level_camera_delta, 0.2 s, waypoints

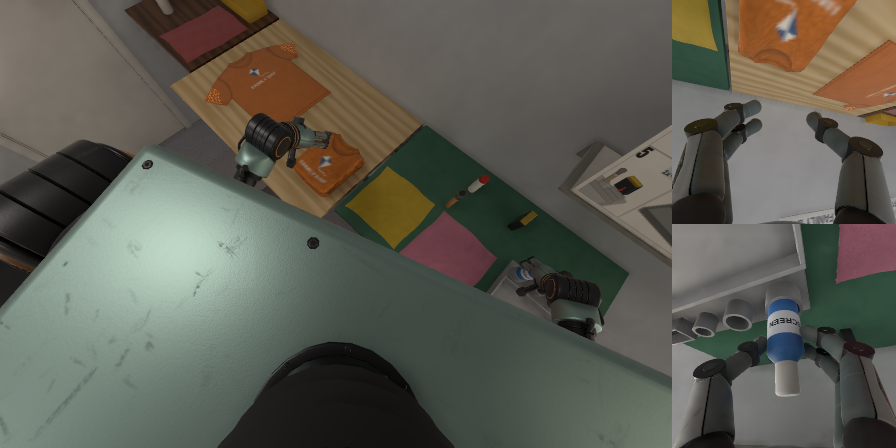R 632 726 74, 45 85 27, -49 -2 87, 32, tips 0 -25 145, 12 24 146, -12 25 147. L -65 542 459, 31 71 64, -90 0 43, 50, tips 0 34 146, 12 -33 147, -12 -33 147. Base. Camera 817, 0 95 31, 100 0 0

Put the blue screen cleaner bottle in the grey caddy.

R500503500500500500486t500513496i500489497m500489497 L500500500501500501500t500500500i500500500m500500500 B500500500
